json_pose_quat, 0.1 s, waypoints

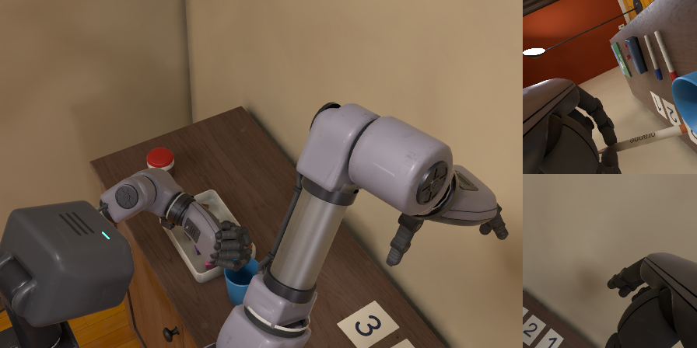R 604 -106 588, 1 2 -100, 100 9 1, 96, tips 15 -12 123, 26 105 124, 5 106 125, -16 106 122, -40 102 103. L 572 250 176, 88 -41 -26, 42 91 0, 0, tips 15 -37 108, 21 -53 110, 5 -45 65, -12 -42 57, -28 -39 52. Base. Camera 145 -460 1257, 36 58 -73, 86 -50 2
{"right": {"position": [0.604, -0.106, 0.588], "rotation": [0.001, -0.674, -0.739, -0.011], "gripper": 0.096, "thumb": [0.015, -0.012, 0.123], "index": [0.026, 0.105, 0.124], "middle": [0.005, 0.106, 0.125], "ring": [-0.016, 0.106, 0.122], "little": [-0.040, 0.102, 0.103]}, "left": {"position": [0.572, 0.250, 0.176], "rotation": [0.595, 0.169, 0.774, -0.133], "gripper": 0.000, "thumb": [0.015, -0.037, 0.108], "index": [0.021, -0.053, 0.110], "middle": [0.005, -0.045, 0.065], "ring": [-0.012, -0.042, 0.057], "little": [-0.028, -0.039, 0.052]}, "base": [0.000, 0.000, 0.000]}

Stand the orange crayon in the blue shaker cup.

{"right": {"position": [0.604, -0.106, 0.587]}, "left": {"position": [0.572, 0.245, 0.163], "rotation": [0.595, 0.168, 0.774, -0.134], "gripper": 0.001, "thumb": [0.016, -0.040, 0.107], "index": [0.021, -0.049, 0.108], "little": [-0.027, -0.039, 0.052]}}
